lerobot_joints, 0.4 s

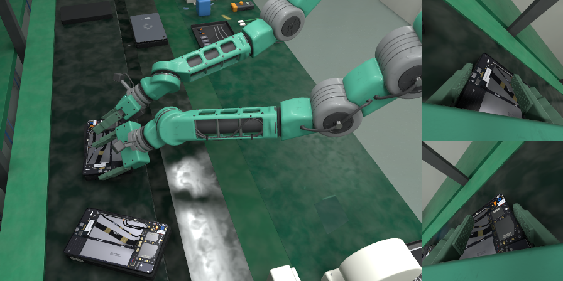R joints -15 20 11 49 155 28 42, 721 -69 38, 84 10 -54, -15 -90 -40, 83. L joints -15 22 5 54 157 28 40, 720 72 37, 84 -11 -53, 14 -90 41, 82. Torso joints 315. Base. Camera 533 718 781, -12 -67 -74, -99 17 1
{"right_j1.pos": -15.4, "right_j2.pos": 20.2, "right_j3.pos": 11.1, "right_j4.pos": 49.4, "right_j5.pos": 155.1, "right_j6.pos": 28.3, "right_j7.pos": 42.2, "right_grip.pos": 80, "left_j1.pos": -14.9, "left_j2.pos": 22.3, "left_j3.pos": 4.9, "left_j4.pos": 54.1, "left_j5.pos": 157.4, "left_j6.pos": 28.4, "left_j7.pos": 39.8, "left_grip.pos": 79, "t1.pos": 314.7, "forward.pos": 0.0, "left.pos": 0.0, "turn_left.pos": 0.0}

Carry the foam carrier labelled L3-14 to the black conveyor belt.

{"right_j1.pos": -13.4, "right_j2.pos": 16.9, "right_j3.pos": 13.3, "right_j4.pos": 52.7, "right_j5.pos": 161.1, "right_j6.pos": 28.1, "right_j7.pos": 36.3, "right_grip.pos": 78, "left_j1.pos": -14.0, "left_j2.pos": 19.9, "left_j3.pos": 6.7, "left_j4.pos": 57.6, "left_j5.pos": 156.4, "left_j6.pos": 31.4, "left_j7.pos": 40.3, "left_grip.pos": 77, "t1.pos": 314.6, "forward.pos": 0.0, "left.pos": 0.0, "turn_left.pos": 0.0}
